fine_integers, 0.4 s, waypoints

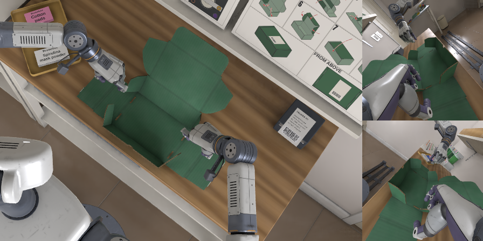R 498 -182 962, 1 11 -99, 8 99 11, 34, tips 16 12 116, 16 77 108, 6 44 74, -10 40 66, -21 39 59. L 496 148 961, 1 -11 -99, -11 99 -11, 32, tips 17 -14 112, 16 -77 108, 6 -44 74, -10 -40 66, -22 -39 59. Base. Camera 64 -320 2385, 31 15 -94, 60 -80 7
49816,-18223,96225,1266,31276,1687,3371,1599,1185,11624,1587,7724,10829,614,4390,7448,-983,4016,6624,-2148,3939,5939,49589,14848,96138,-1756,31266,-1663,3185,1656,-1354,11151,1604,-7704,10843,613,-4376,7424,-974,-4009,6612,-2163,-3912,5936,0,0,0

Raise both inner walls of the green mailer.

48910,-22021,95056,1260,31298,1678,2154,1612,2184,10685,1739,6747,10583,635,4331,7392,-986,4033,6602,-2100,3858,5849,48588,18603,94852,-1624,31282,-1653,1876,1688,-2331,10694,1622,-7051,10778,614,-4385,7424,-980,-4052,6564,-2127,-3886,5874,5,-13,1
